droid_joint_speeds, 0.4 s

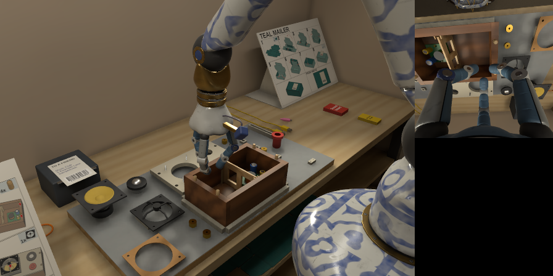R joints -26 25 -18 118 13 39 -56, 454 81 143, 1 1 -100, 56 83 1, 23, tips 0 -20 146, 17 10 146, -17 10 146. Torso joints 593. Base. Camera -30 545 584, 64 -60 -49, -68 -73 0

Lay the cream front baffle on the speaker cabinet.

[0.26, 0.29, 0.00, -0.51, 0.05, 0.24, -0.49, 0.74, 0.000, -0.013, 0.000, 0.012, 0.007, 0.000, -0.012, 0.008, 0.000, -0.001, 0.000, 0.000, 0.000]
